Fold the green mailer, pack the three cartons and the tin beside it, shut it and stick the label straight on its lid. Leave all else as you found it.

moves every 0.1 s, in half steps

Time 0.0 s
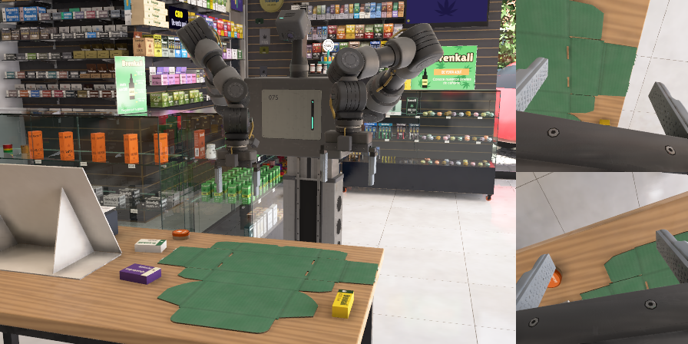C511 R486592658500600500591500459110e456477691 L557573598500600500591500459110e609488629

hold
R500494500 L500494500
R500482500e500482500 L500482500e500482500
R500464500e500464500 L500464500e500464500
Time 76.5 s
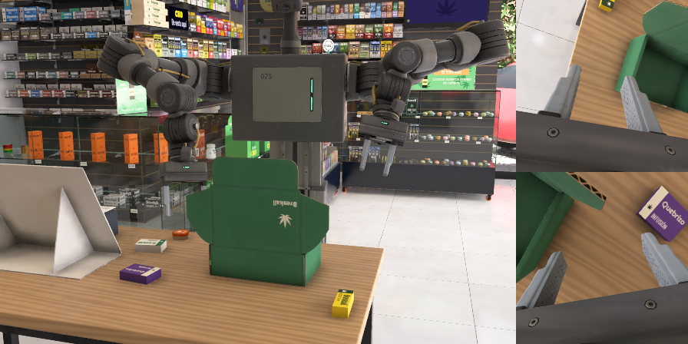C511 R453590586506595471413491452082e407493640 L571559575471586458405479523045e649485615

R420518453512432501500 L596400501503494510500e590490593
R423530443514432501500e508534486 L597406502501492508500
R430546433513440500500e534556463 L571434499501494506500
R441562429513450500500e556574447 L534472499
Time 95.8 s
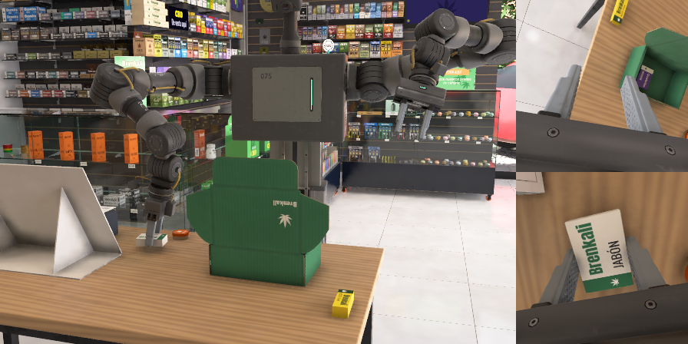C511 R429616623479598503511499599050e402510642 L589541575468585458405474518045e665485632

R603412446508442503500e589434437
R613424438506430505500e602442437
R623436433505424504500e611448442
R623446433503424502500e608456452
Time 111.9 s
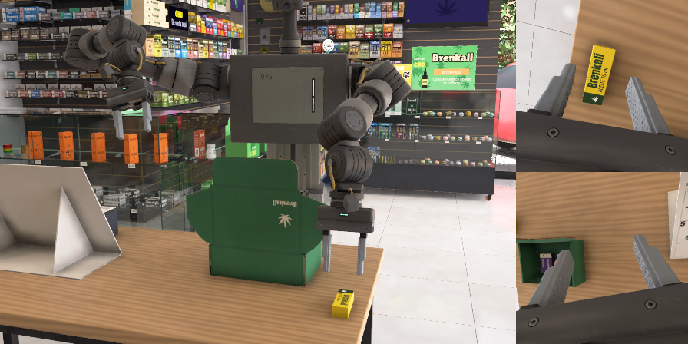C511 R424540595514585449405526518065e374486675 L542602519494598480405500530056e575512584

hold
L498502499
hold
L501502498
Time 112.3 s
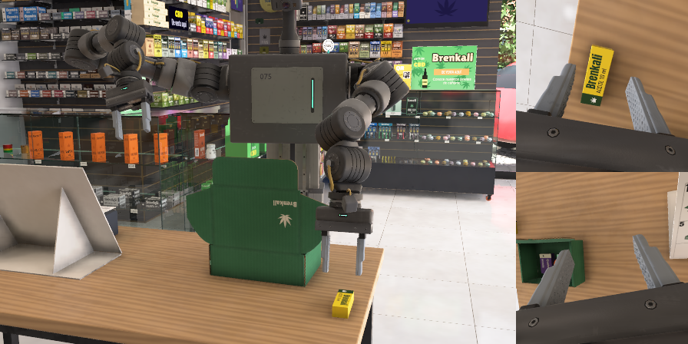C511 R424540595514585449405527518065e374486675 L542603518494598480405500530056e574513584

hold
hold
hold
L506532515
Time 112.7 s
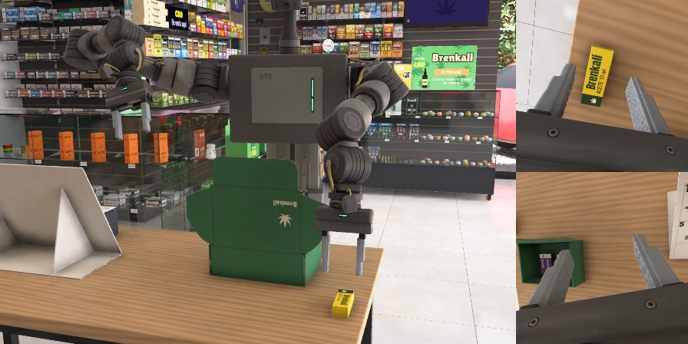C511 R424540595514585449405527518065e374486675 L541603518494598480405500530056e574513584

L511564529
L512582530
L505574516
L502562507
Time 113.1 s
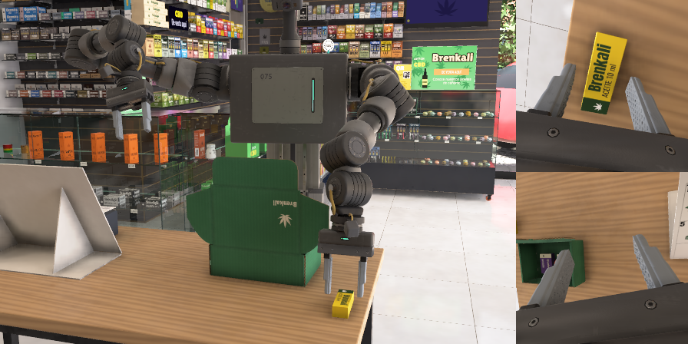C511 R424540595514585449405527518065e374486675 L543618523494598481405500530056e577520584

L499544504
L500522500
L500508500
hold
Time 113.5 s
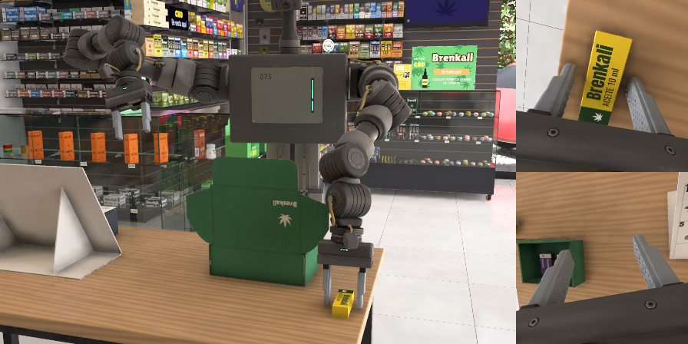C511 R424540595514585449405527518065e374486675 L543622523494598480405500530056e576525585

L502500501500500500473
L500500500
hold
hold
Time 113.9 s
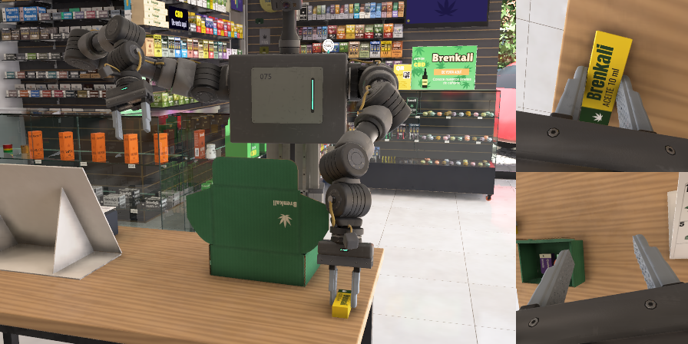C511 R424540595514585449405527518065e374486675 L543622523494598480405500530032e576525585

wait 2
L500500500500500500496
L500498500
L500486500
L506466499
L532438497500504500500
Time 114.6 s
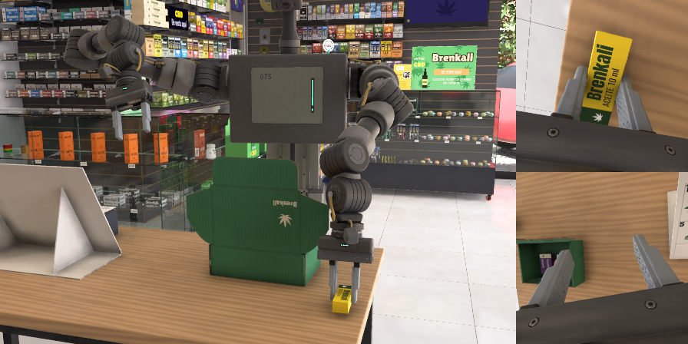C511 R424540595514585449405527518065e374486675 L544618523494598480405500530031e577523584

L564420499500508500500
L583420526
L583436562502504501500
L574448590
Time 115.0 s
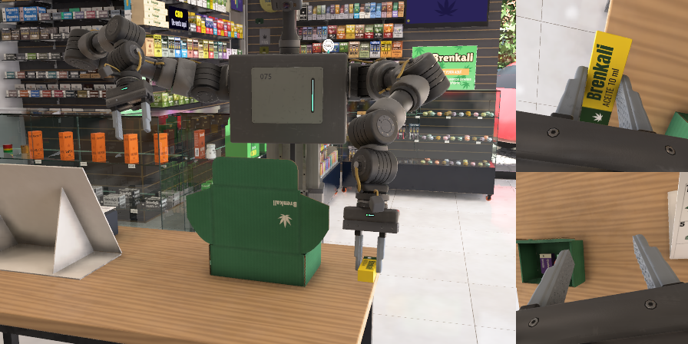C511 R424540595514585449405527518065e374486675 L557605528493598480406500534031e598508583

L562456606
L540460615
L520466622
L495470620
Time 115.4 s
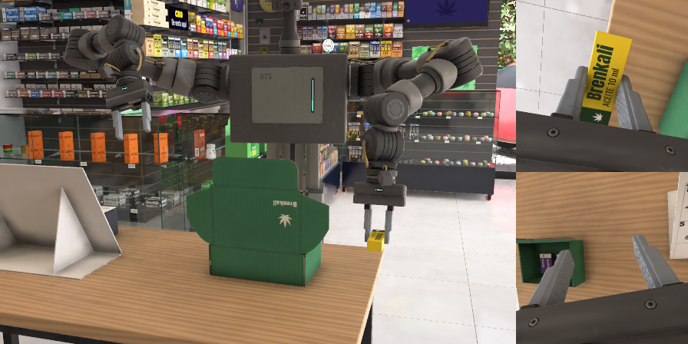C511 R424540595514585449405527518065e374486675 L566596552493598480406500534031e619499588

L473476613
L441480596
L415488581
L391492562501500498500
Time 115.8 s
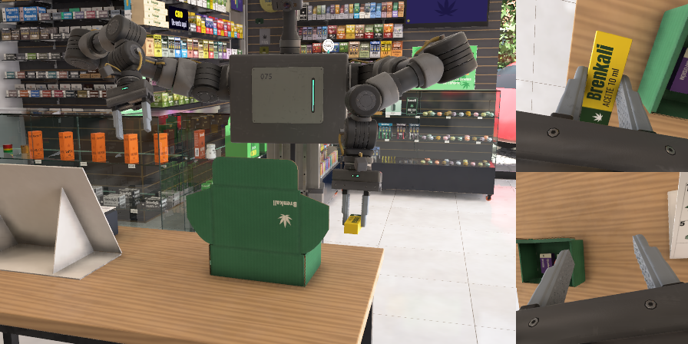C511 R424540595514585449405526518065e374486675 L557593569493598480406500534031e615495587

L376498553
L370502541e365502484
L370510531e366508493
L371518519e368518501
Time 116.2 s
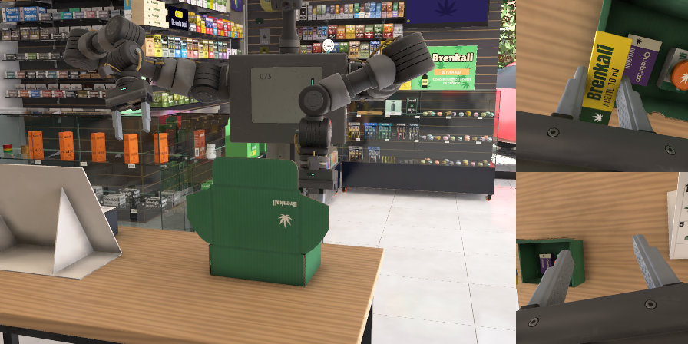C511 R424540595514585449405527518065e374486675 L529593578494598481406500534031e589496584

L379530510e377526509
L420552502e420544506
L464572500e462560501
L498580499e490562497
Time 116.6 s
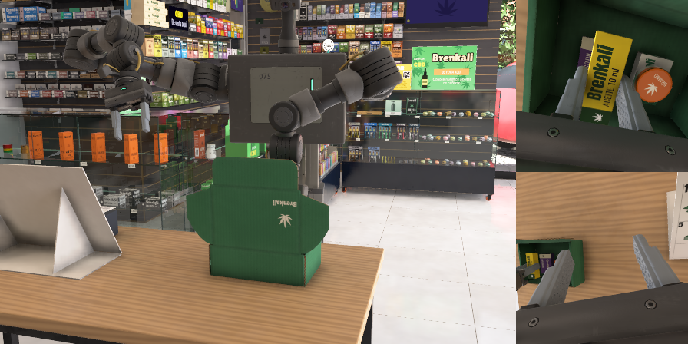C511 R423540595514585449405527518065e374486675 L514605579494598481406501534031e572504585

L506574499
L506554499
L502538501
hold
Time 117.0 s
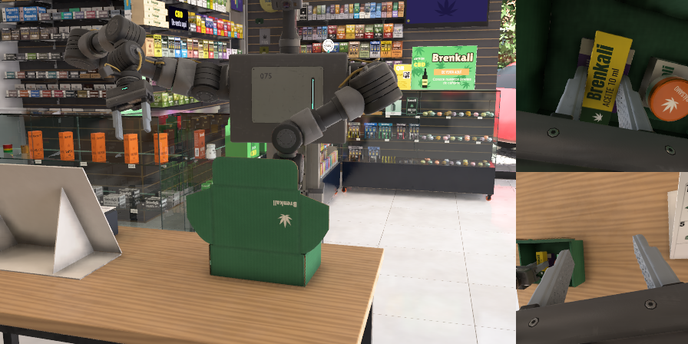C511 R424540595514585449405527518065e374486675 L515615579493598481406500534031e571513585

L500506500
hold
L502500501
hold
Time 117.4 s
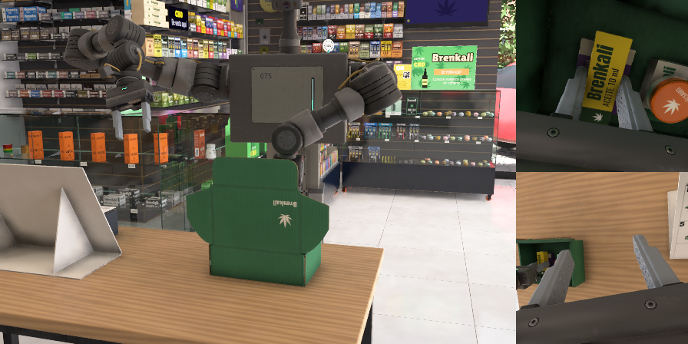C511 R424540595514585449405527518065e374486675 L515615578493598481406500534031e570514585

hold
hold
hold
L503498500
hold
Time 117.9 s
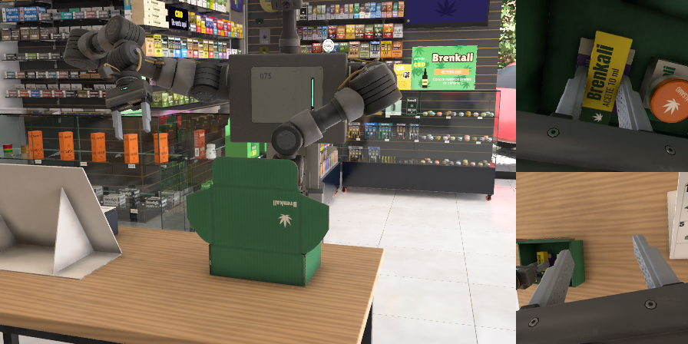C511 R424540595514585449405527518065e374486675 L515615579493598481406500534031e571514585

hold
hold
R523518480513512493485 L500500500500500500514
R543536460527526485500 L500496500
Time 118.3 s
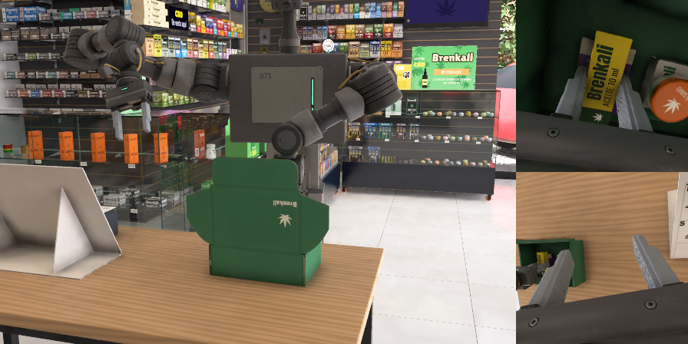C511 R425541594514586451406528521065e375485673 L515615579493598480406500534031e571514585

R552546452537540475500 L501470498
R544544456540550471500 L502442497
R537538465540554465500 L501422498
R533532470538556464500 L498416506500496500495
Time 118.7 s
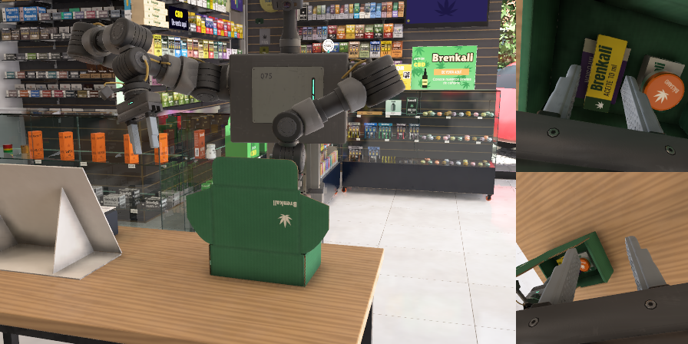C511 R434550585519593470424534556050e383483655 L516606578493598481406500534045e572507585

R530526470534558463500 L495400514503474502500e505426506
R531522466533558464500 L492384517506450505500
R533520464531558463500 L491374515506434505500e488402521
R533518464529558462500 L490376513508430503500e484392531
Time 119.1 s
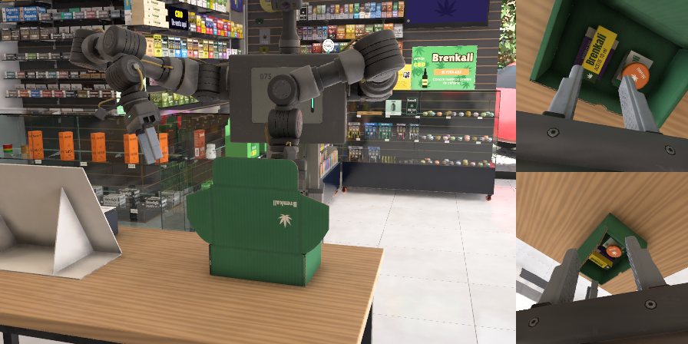C511 R439554580531593480457532584050e387488646 L514587581495598481401497513040e572491587

R533518467528558461500 L489380507508430503500e479388540
R531516466527558458500 L488386503508430503500e485404539
R531514466527556455500 L485392496508430503500e483414542
R534518463525554454500 L483398487509430505500e480420545
